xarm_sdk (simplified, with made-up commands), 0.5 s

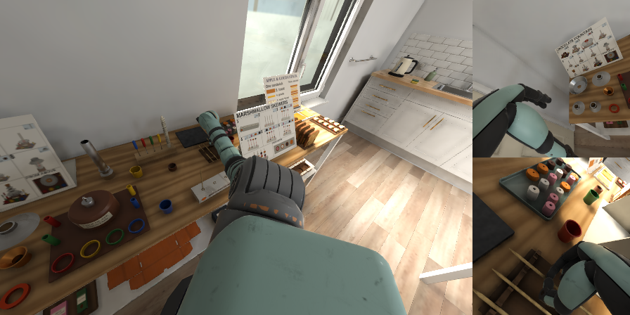R 343 -709 41, 27 16 -95, -56 -77 -29, 0, tips 14 32 90, 16 43 91, 5 37 56. L 414 145 519, 0 0 -100, -100 0 0, 81, tips 13 10 103, 18 -89 104, 3 -90 105. Base. Head -73 42. Camera 70 -81 617, 15 -71 -69, -95 -30 10
right.set_servo_cartesian([343.2, -708.6, 41.1, -162.8, -6.9, -38.0])
right.set_gripper_position(0)
right.move_thumb(14.3, 31.7, 90.0)
right.move_index(15.9, 43.3, 91.4)
right.move_middle(5.0, 37.0, 55.8)
left.set_servo_cartesian([414.2, 144.6, 519.0, -179.9, 0.1, -89.9])
left.set_gripper_position(850)
left.move_thumb(12.7, 10.3, 103.3)
left.move_index(17.8, -89.1, 104.3)
left.move_middle(3.5, -89.5, 105.2)
base.move(0.0, 0.0, 0.0)
head.move(-72.7, 42.2)

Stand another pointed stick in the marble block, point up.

right.set_servo_cartesian([344.0, -700.5, 64.9, -160.4, -10.2, -36.2])
right.move_thumb(14.6, 34.4, 88.7)
right.move_index(16.0, 41.1, 90.3)
right.move_middle(4.9, 37.0, 55.6)
left.set_servo_cartesian([414.3, 144.5, 518.9, -179.9, 0.1, -89.9])
